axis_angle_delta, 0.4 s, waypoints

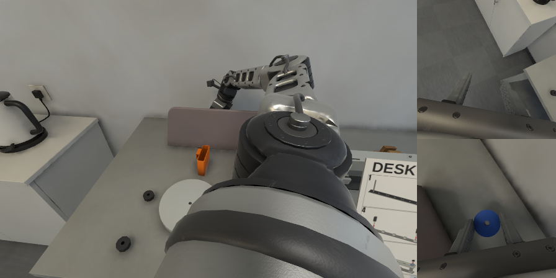R 313 -733 823, 42 -3 -91, -7 -100 0, 46. L 440 247 1066, 54 -20 -82, -34 -94 0, 55. Base. Head -68 38. Camera 72 -80 1250, 29 -73 -62, -93 -37 0

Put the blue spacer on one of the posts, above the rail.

right position: -6.9 -1.7 4.2; rotation: 0.01 0.00 -1.00 14.7; gripper: 4.0
left position: 0.0 0.0 0.0
base: 0.1 0.0 0.0
head: 0.1 0.0
